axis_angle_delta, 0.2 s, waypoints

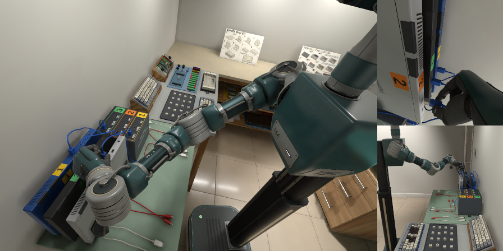R 614 2 248, -11 -86 -50, 99 -14 2, 0, tips 15 36 124, 16 58 126, 6 45 62, -10 43 56, -22 42 51. Base. Camera 440 329 716, -14 -72 -68, -99 4 16

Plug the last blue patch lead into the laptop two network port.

position: -0.2 0.0 -0.2; thumb: 0.1 0.9 -0.3; index: 0.2 -1.0 -0.3; middle: 0.0 0.0 0.0; ring: 0.0 0.0 0.0; little: 0.0 0.0 0.0
base: 0.0 0.0 0.0
